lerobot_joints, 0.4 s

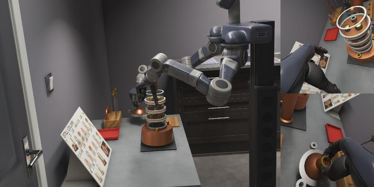R joints 49 65 -73 45 98 -70 -75, 592 -333 122, 2 3 -100, 51 86 3, 22, tips 15 27 124, 24 65 126, 6 64 125, -10 43 56, -22 42 51. L joints 59 71 -66 92 85 -79 -23, 514 229 295, 0 0 -100, -65 76 0, 96, tips 15 12 123, 24 -106 124, 6 -106 125, -10 -41 66, -21 -39 60. Torso joints 613. Base. Camera 487 1875 753, 4 -97 -24, -100 -2 -8
{"right_j1.pos": 49.2, "right_j2.pos": 64.8, "right_j3.pos": -73.1, "right_j4.pos": 44.7, "right_j5.pos": 98.3, "right_j6.pos": -69.6, "right_j7.pos": -75.2, "right_grip.pos": 23, "right_thumb_x.pos": 15.4, "right_thumb_y.pos": 27.5, "right_thumb_z.pos": 124.0, "right_index_x.pos": 24.4, "right_index_y.pos": 65.0, "right_index_z.pos": 125.6, "right_middle_x.pos": 6.3, "right_middle_y.pos": 64.0, "right_middle_z.pos": 124.5, "right_ring_x.pos": -9.9, "right_ring_y.pos": 43.1, "right_ring_z.pos": 55.9, "right_little_x.pos": -21.6, "right_little_y.pos": 41.5, "right_little_z.pos": 51.1, "left_j1.pos": 59.0, "left_j2.pos": 70.9, "left_j3.pos": -66.4, "left_j4.pos": 92.4, "left_j5.pos": 84.9, "left_j6.pos": -78.9, "left_j7.pos": -22.8, "left_grip.pos": 100, "left_thumb_x.pos": 15.4, "left_thumb_y.pos": 12.2, "left_thumb_z.pos": 123.0, "left_index_x.pos": 23.9, "left_index_y.pos": -106.4, "left_index_z.pos": 124.1, "left_middle_x.pos": 5.9, "left_middle_y.pos": -105.9, "left_middle_z.pos": 125.4, "left_ring_x.pos": -10.3, "left_ring_y.pos": -40.6, "left_ring_z.pos": 65.9, "left_little_x.pos": -21.2, "left_little_y.pos": -38.9, "left_little_z.pos": 59.7, "t1.pos": 613.3, "forward.pos": 0.0, "left.pos": 0.0, "turn_left.pos": 0.0}

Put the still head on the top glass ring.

{"right_j1.pos": 46.6, "right_j2.pos": 73.2, "right_j3.pos": -73.0, "right_j4.pos": 51.5, "right_j5.pos": 100.1, "right_j6.pos": -71.1, "right_j7.pos": -61.6, "right_grip.pos": 7, "right_thumb_x.pos": 19.4, "right_thumb_y.pos": 60.4, "right_thumb_z.pos": 110.0, "right_index_x.pos": 21.2, "right_index_y.pos": 46.1, "right_index_z.pos": 118.5, "right_middle_x.pos": 5.2, "right_middle_y.pos": 50.2, "right_middle_z.pos": 118.8, "right_ring_x.pos": -10.1, "right_ring_y.pos": 43.4, "right_ring_z.pos": 55.7, "right_little_x.pos": -21.2, "right_little_y.pos": 41.5, "right_little_z.pos": 51.1, "left_j1.pos": 59.0, "left_j2.pos": 70.7, "left_j3.pos": -66.5, "left_j4.pos": 92.6, "left_j5.pos": 84.8, "left_j6.pos": -78.8, "left_j7.pos": -22.8, "left_grip.pos": 100, "left_thumb_x.pos": 15.4, "left_thumb_y.pos": 12.1, "left_thumb_z.pos": 122.4, "left_index_x.pos": 23.9, "left_index_y.pos": -106.7, "left_index_z.pos": 123.7, "left_middle_x.pos": 5.9, "left_middle_y.pos": -105.7, "left_middle_z.pos": 125.3, "left_ring_x.pos": -10.4, "left_ring_y.pos": -40.6, "left_ring_z.pos": 65.3, "left_little_x.pos": -20.9, "left_little_y.pos": -39.2, "left_little_z.pos": 59.6, "t1.pos": 613.9, "forward.pos": 0.1, "left.pos": -0.1, "turn_left.pos": 0.0}
